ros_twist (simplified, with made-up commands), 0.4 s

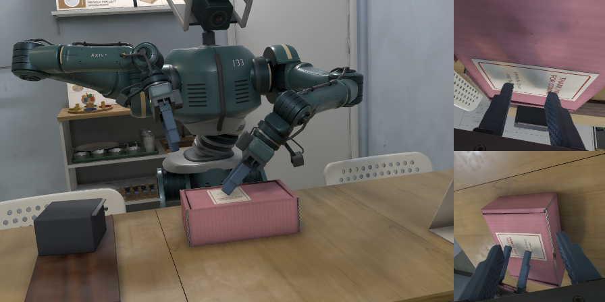R 432 -176 183, 44 15 -88, -90 6 -44, 60. L 531 -81 97, -15 -65 -74, 97 -25 2, 38. Base. Camera 1559 -310 398, -95 21 -21, 23 97 -6

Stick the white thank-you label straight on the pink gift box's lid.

right_twist: {linear: {x: 0.000, y: 0.000, z: 0.001}, angular: {x: 0.00, y: 0.00, z: 0.00}}
right_gripper: {position: 0.060}
left_twist: {linear: {x: 0.000, y: 0.000, z: -0.027}, angular: {x: 0.00, y: 0.00, z: 0.00}}
left_gripper: {position: 0.038}
cmd_vel: {linear: {x: 0.000, y: 0.000}, angular: {z: 0.000}}
